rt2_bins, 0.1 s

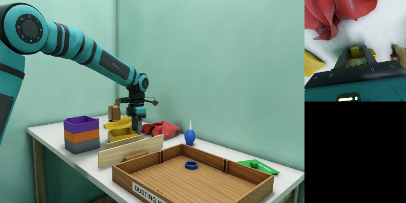R 793 -165 35, 0 0 -100, -72 -70 0, 46. Camera -211 -584 367, 93 32 -17, 33 -94 2

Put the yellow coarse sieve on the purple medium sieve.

0 128 128 128 128 128 128 241
